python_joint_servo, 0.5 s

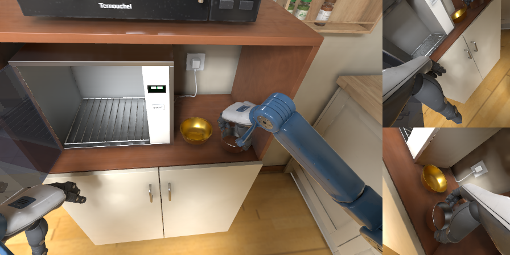R joints 24 24 -35 117 13 -86 10, 690 -129 854, 14 -23 -96, 89 46 2, 94, tips 21 9 177, 34 125 178, 9 124 178, -14 58 85, -30 58 77. L joints -39 43 25 134 52 -61 -6, 423 439 815, 1 0 -100, -94 34 -1, 136, tips 21 16 175, 30 -149 177, 6 -149 178, -18 -150 173, -40 -147 146. Torso joints 399. Camera 166 146 1445, 70 -13 -71, -12 -99 6
right.servo_j([0.425, 0.423, -0.616, 2.038, 0.231, -1.501, 0.182])
right.gripper.move(0.094)
right.move_thumb(0.021, 0.009, 0.177)
right.move_index(0.034, 0.125, 0.178)
right.move_middle(0.009, 0.124, 0.178)
right.move_ring(-0.014, 0.058, 0.085)
right.move_little(-0.030, 0.058, 0.077)
left.servo_j([-0.687, 0.749, 0.444, 2.344, 0.916, -1.060, -0.106])
left.gripper.move(0.136)
left.move_thumb(0.021, 0.016, 0.175)
left.move_index(0.030, -0.149, 0.177)
left.move_middle(0.006, -0.149, 0.178)
left.move_ring(-0.018, -0.150, 0.173)
left.move_little(-0.040, -0.147, 0.146)
torso.move(0.399)

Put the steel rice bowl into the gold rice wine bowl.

right.servo_j([0.488, 0.382, -0.616, 2.070, 0.228, -1.617, 0.204])
right.gripper.move(0.079)
right.move_thumb(0.022, 0.022, 0.177)
right.move_index(0.033, 0.116, 0.178)
right.move_middle(0.009, 0.118, 0.178)
right.move_ring(-0.015, 0.060, 0.080)
right.move_little(-0.031, 0.059, 0.072)
left.servo_j([-0.688, 0.749, 0.444, 2.343, 0.917, -1.059, -0.107])
left.move_thumb(0.021, 0.015, 0.175)
left.move_index(0.030, -0.148, 0.177)
